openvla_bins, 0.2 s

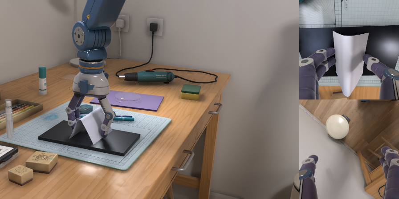R 657 -187 1399, -7 95 31, -90 7 -43, 126, tips 0 -75 146, 12 74 147, -12 74 147. L -150 71 946, -6 95 31, 93 17 -34, 57, tips 0 38 148, 12 -36 149, -12 -35 149. Camera 403, 6 -95 -31

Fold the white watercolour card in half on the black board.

128 128 128 128 128 128 255 128 128 128 128 128 128 128 128 128 128 127 128 128 128 128 180 128 131 128 128 127 128 128 124 127
